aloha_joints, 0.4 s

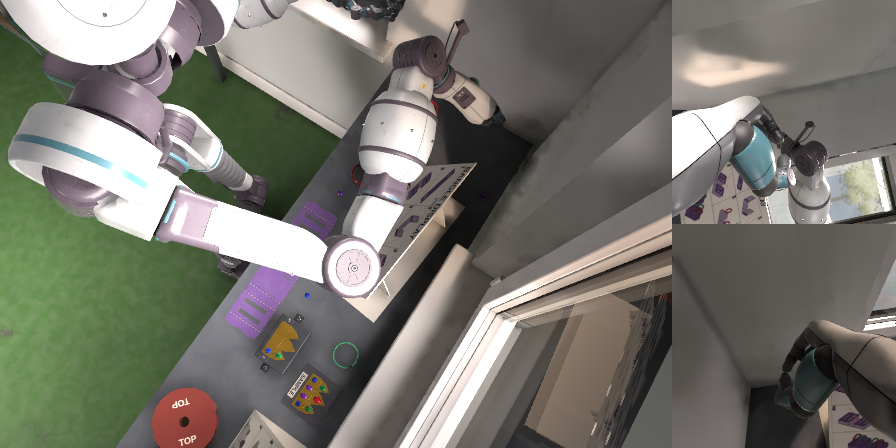R joints 78 2 -80 97 18 -99 134, 671 285 328, 36 46 -81, 77 -63 -2, 0, tips 24 43 134, 27 71 136, 9 55 85. L joints -22 12 42 136 116 -43 39, 377 366 432, 44 -83 34, -90 -42 13, 12, tips 24 -36 133, 26 -81 135, 9 -54 93. Torso joints 548. Camera 513 -391 1420, -9 26 -96, 96 29 -1
[-0.387, 0.217, 0.737, 2.372, 2.021, -0.756, 0.685, 0.10, 0.024, -0.036, 0.133, 0.026, -0.081, 0.135, 0.009, -0.054, 0.093, 1.367, 0.036, -1.398, 1.695, 0.318, -1.720, 2.337, 0.00, 0.024, 0.043, 0.134, 0.027, 0.071, 0.136, 0.009, 0.055, 0.085, 0.548]

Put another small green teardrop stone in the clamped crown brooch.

[-0.388, 0.218, 0.736, 2.373, 2.020, -0.755, 0.686, 0.10, 0.024, -0.035, 0.133, 0.026, -0.081, 0.135, 0.009, -0.054, 0.093, 1.446, 0.075, -1.299, 1.863, 0.441, -1.802, 2.261, 0.00, 0.024, 0.046, 0.133, 0.027, 0.068, 0.134, 0.009, 0.055, 0.084, 0.548]
